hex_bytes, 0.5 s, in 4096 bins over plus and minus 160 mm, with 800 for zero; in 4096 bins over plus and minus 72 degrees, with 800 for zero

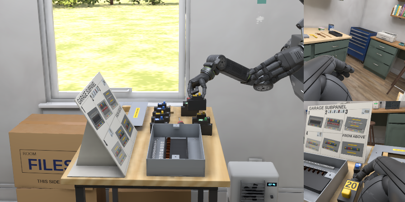R 182 472 1710, 0 73 -69, -100 1 1, 22, tips 13 16 104, 13 63 105, 6 38 53, -8 35 47, -18 35 43. L 289 240 1111, -67 59 45, 59 6 80, 81, tips 13 10 103, 18 -89 104, 3 -89 105, -11 -90 102, -24 -88 86. Base. Camera 619, 0 27 96, 100 1 0

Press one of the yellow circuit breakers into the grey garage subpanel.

C1798DBE97F780580DEB58028277F48087D67F38008008008008008008008008007FE7FA802800800800000800800800800800800800800800800800800800800800800800800
